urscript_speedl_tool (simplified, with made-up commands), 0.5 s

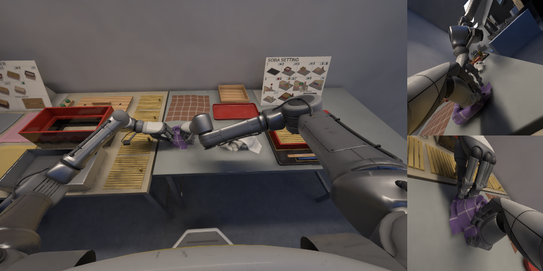R -83 614 479, 5 100 5, -71 0 71, 30, tips 15 28 134, 25 73 135, 6 74 135, -11 74 131. L -174 582 455, 46 88 11, -88 47 0, 0, tips 18 -45 134, 24 -57 135, 7 -56 136, -11 -51 132. Base. Head -3 50. Camera 1452, 0 77 64, 100 0 0

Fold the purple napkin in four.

right: speedl(in_tool([0.001, 0.000, 0.009, 0.00, 0.00, 0.00]), a=5)
right: rq_move(180)
right: set_thumb([0.000, 0.000, 0.000])
right: set_index([0.002, 0.002, 0.002])
right: set_middle([0.000, 0.000, 0.000])
right: set_ring([0.000, 0.000, 0.000])
left: speedl(in_tool([0.001, 0.000, 0.000, 0.00, 0.00, 0.00]), a=5)
left: rq_move(255)
left: set_thumb([0.000, 0.000, 0.000])
left: set_index([0.000, 0.000, 0.000])
left: set_middle([0.000, 0.000, 0.000])
left: set_ring([0.000, 0.000, 0.000])
set_base([0.000, 0.000, 0.000])
set_head([0.00, 0.00])
